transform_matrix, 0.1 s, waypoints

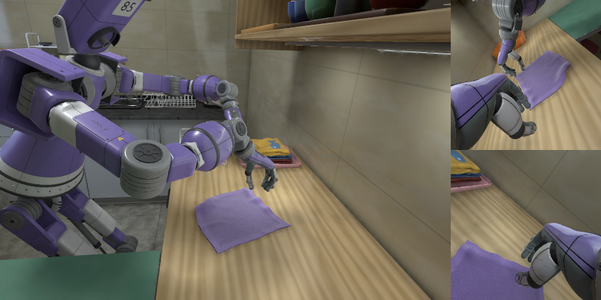R 611 -87 98, 0 0 -100, 98 21 0, 28, tips 15 25 125, 21 68 125, 4 69 125, -13 69 122. L 537 133 153, 0 0 -100, -32 95 0, 27, tips 15 -26 124, 21 -68 126, 4 -68 125, -12 -68 122. Base. Camera 451 -825 528, 6 92 -38, 100 -5 4
right matrix: -0.206 0.979 0.002 0.611 0.979 0.206 -0.003 -0.087 -0.003 0.001 -1.000 0.098; gripper: 0.028; thumb: 0.015 0.025 0.125; index: 0.021 0.068 0.125; middle: 0.004 0.069 0.125; ring: -0.013 0.069 0.122
left matrix: -0.948 -0.319 -0.001 0.537 -0.319 0.948 0.000 0.133 0.001 0.000 -1.000 0.153; gripper: 0.027; thumb: 0.015 -0.026 0.124; index: 0.021 -0.068 0.126; middle: 0.004 -0.068 0.125; ring: -0.012 -0.068 0.122
base: 0.000 0.000 0.000

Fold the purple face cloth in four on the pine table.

right matrix: -0.168 0.986 0.001 0.615 0.986 0.168 0.004 -0.107 0.004 0.001 -1.000 0.099; gripper: 0.029; index: 0.021 0.069 0.126; middle: 0.004 0.069 0.126; ring: -0.013 0.068 0.122
left matrix: -0.948 -0.319 -0.001 0.536 -0.319 0.948 0.000 0.133 0.001 0.001 -1.000 0.153; gripper: 0.028; thumb: 0.015 -0.025 0.124; middle: 0.004 -0.069 0.125; ring: -0.013 -0.069 0.122
